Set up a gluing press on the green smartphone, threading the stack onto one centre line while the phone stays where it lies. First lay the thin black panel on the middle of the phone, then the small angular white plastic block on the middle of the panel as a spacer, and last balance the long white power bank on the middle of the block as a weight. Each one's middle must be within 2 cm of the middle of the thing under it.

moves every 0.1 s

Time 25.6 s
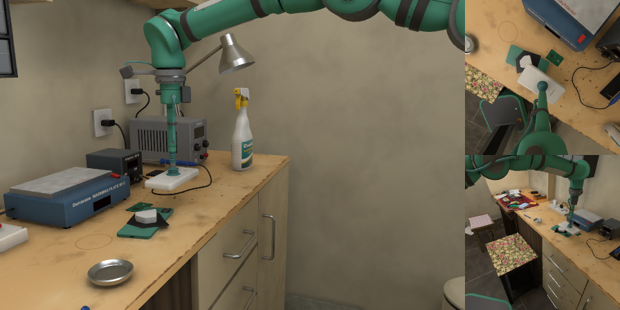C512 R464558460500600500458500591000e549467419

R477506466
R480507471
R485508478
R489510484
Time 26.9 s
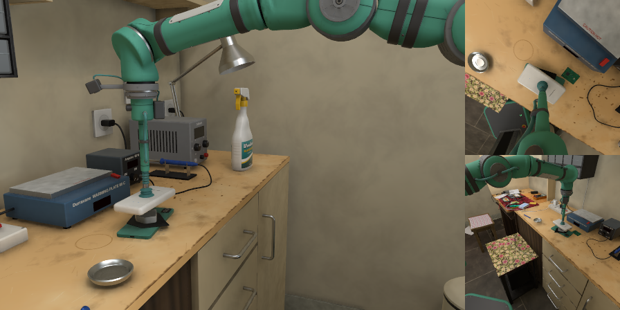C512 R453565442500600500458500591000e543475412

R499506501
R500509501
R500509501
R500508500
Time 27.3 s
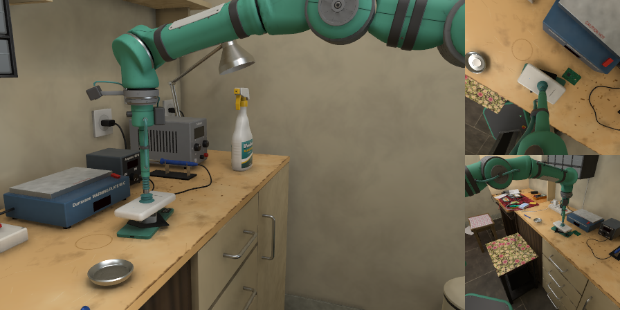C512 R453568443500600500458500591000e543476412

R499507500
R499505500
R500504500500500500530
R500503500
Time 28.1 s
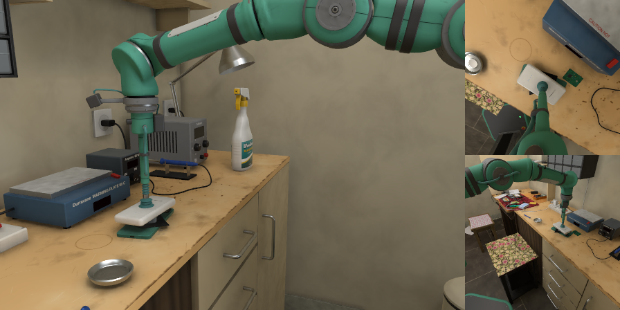C512 R453571443500600500458500591040e542478412

hold
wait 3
R502498499
hold
hold
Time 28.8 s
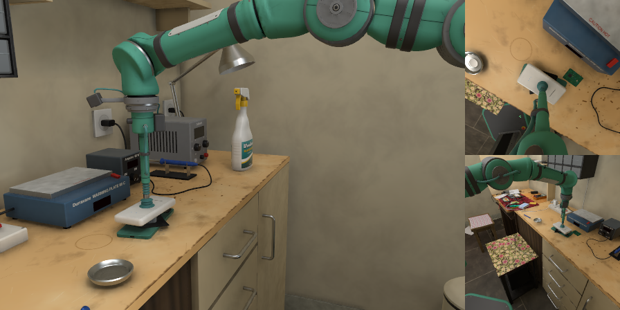C512 R453571443500600500458500591040e543477412

hold
R501494500
R501487500
R502475499
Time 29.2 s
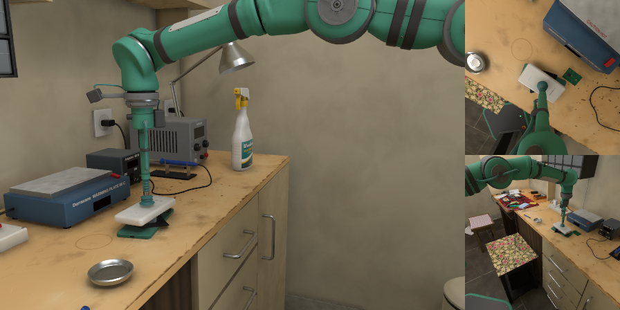C512 R453568443500600500458500591040e543476412

R504466499
R509457497
R515453495
R520456494
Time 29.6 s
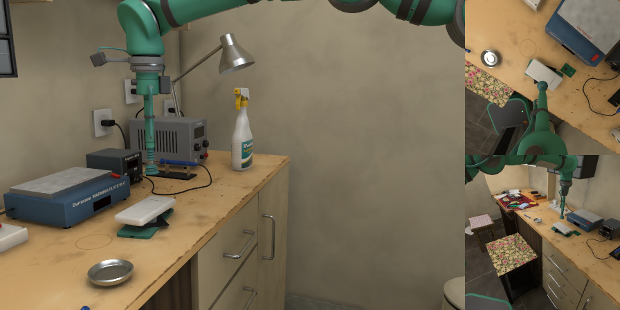C512 R456552441499600500458500591040e547463410

R523466493
R522475493
R519481495
R514488496
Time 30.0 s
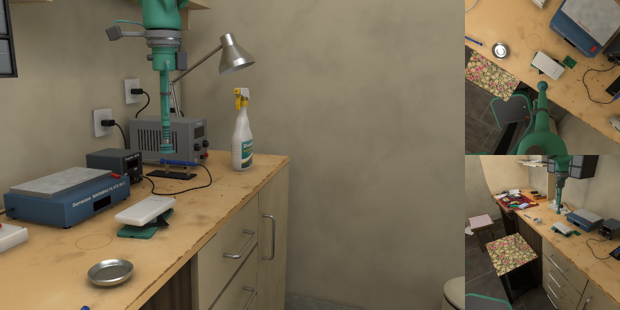C512 R466540439499600500458500591040e556449408

R508493498
R504497499
hold
hold
R500498500
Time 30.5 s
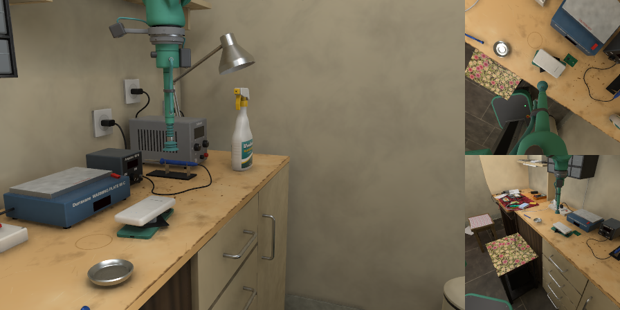C512 R467539438500600500458500591040e557446407

hold
hold
hold
hold
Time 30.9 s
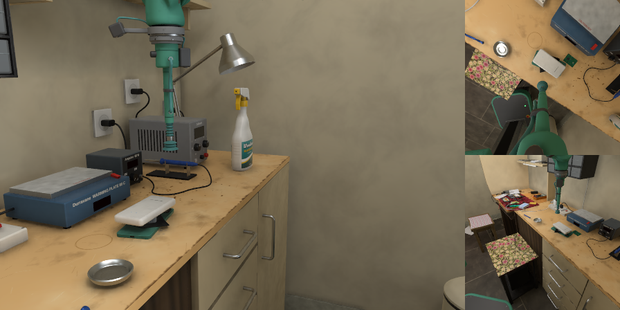C512 R467539439500600500458500591040e557446407

hold
hold
hold
hold
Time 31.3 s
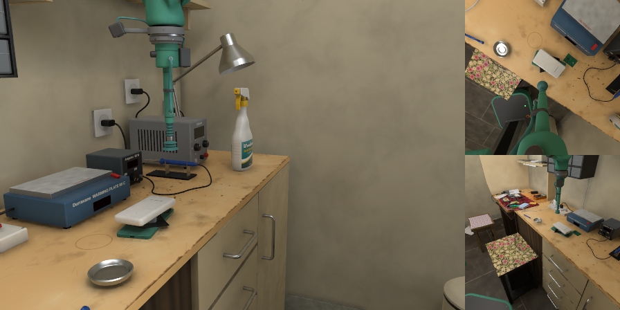C512 R467539439500600500458500591040e557446407

done
